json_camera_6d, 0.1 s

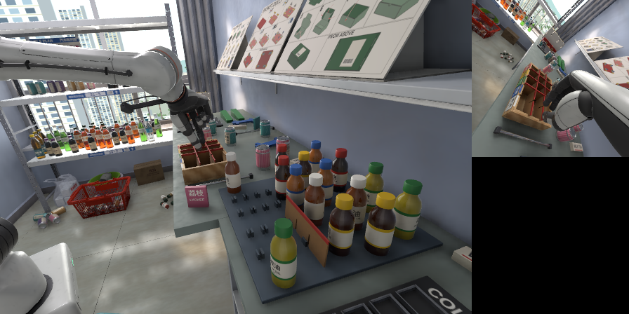R -125 -50 742, 30 78 55, -11 -54 83, 12, tips 21 50 176, 33 83 178, 9 83 178, -14 58 92, -31 56 82. Base. Camera 1219, -8 -92 -39
{"arm": {"position": [-0.125, -0.050, 0.742], "rotation": [-0.948, 0.307, 0.080, -0.106, -0.543, 0.833], "gripper": 0.012, "thumb": [0.021, 0.050, 0.176], "index": [0.033, 0.083, 0.178], "middle": [0.009, 0.083, 0.178], "ring": [-0.014, 0.058, 0.092], "little": [-0.031, 0.056, 0.082]}, "base": [0.000, 0.000, 0.000]}

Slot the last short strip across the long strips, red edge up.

{"arm": {"position": [-0.103, -0.047, 0.704], "rotation": [-0.949, 0.228, 0.218, 0.052, -0.569, 0.821], "gripper": 0.012, "thumb": [0.021, 0.050, 0.176], "index": [0.033, 0.083, 0.178], "middle": [0.009, 0.083, 0.178], "ring": [-0.014, 0.057, 0.094], "little": [-0.030, 0.056, 0.084]}, "base": [0.000, 0.000, 0.000]}
